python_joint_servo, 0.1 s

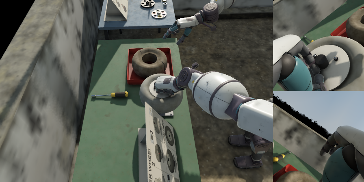R joints 135 79 -124 131 1 -36 92, 694 -282 258, 55 15 -82, 80 21 57, 58, tips 21 4 153, 21 111 154, 8 55 93. L joints 136 37 -125 109 61 -37 73, 747 43 171, -6 -13 -99, -94 34 1, 0, tips 28 -46 134, 27 -70 137, 9 -56 79. Torso joints 424. Base. Camera 836 691 1043, 6 -60 -80, -100 -3 -4
right.servo_j([2.351, 1.370, -2.164, 2.281, 0.012, -0.627, 1.598])
right.gripper.move(0.058)
right.move_thumb(0.021, 0.004, 0.153)
right.move_index(0.021, 0.111, 0.154)
right.move_middle(0.008, 0.055, 0.093)
left.servo_j([2.366, 0.650, -2.173, 1.895, 1.063, -0.642, 1.266])
left.gripper.move(0.000)
left.move_thumb(0.028, -0.046, 0.134)
left.move_index(0.027, -0.070, 0.137)
left.move_middle(0.009, -0.056, 0.079)
torso.move(0.424)
base.move(0.000, 0.000, 0.000)

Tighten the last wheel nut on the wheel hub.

right.servo_j([2.351, 1.370, -2.164, 2.281, 0.013, -0.628, 1.598])
right.gripper.move(0.059)
right.move_thumb(0.022, 0.004, 0.153)
right.move_index(0.022, 0.112, 0.154)
right.move_middle(0.009, 0.055, 0.092)
left.servo_j([2.366, 0.655, -2.176, 1.895, 1.063, -0.636, 1.254])
left.move_thumb(0.027, -0.048, 0.133)
left.move_index(0.027, -0.068, 0.135)
